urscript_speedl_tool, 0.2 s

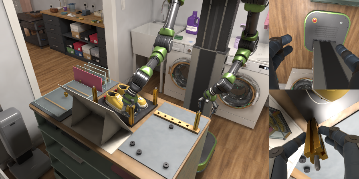R -19 792 932, 5 100 2, 91 -5 41, 24, tips 0 -19 146, 12 17 146, -12 28 146. L 513 921 1142, 0 100 0, -81 0 59, 83, tips 0 51 145, 12 -49 147, -12 -50 146. Base. Camera 1748, 0 55 83, 100 0 0

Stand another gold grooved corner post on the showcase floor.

speedl(in_tool([0.002, -0.002, -0.005, 0.00, 0.00, 0.00]), a=5) # right
rq_move(187) # right
set_thumb([0.000, -0.028, 0.001]) # right
set_index([0.000, 0.029, 0.001]) # right
set_middle([0.000, 0.019, 0.000]) # right
speedl(in_tool([0.000, 0.000, 0.000, 0.00, 0.00, 0.00]), a=5) # left
rq_move(86) # left
set_thumb([0.000, 0.000, 0.000]) # left
set_index([0.000, 0.000, 0.000]) # left
set_middle([0.000, 0.000, 0.000]) # left
set_base([0.000, 0.000, 0.00])
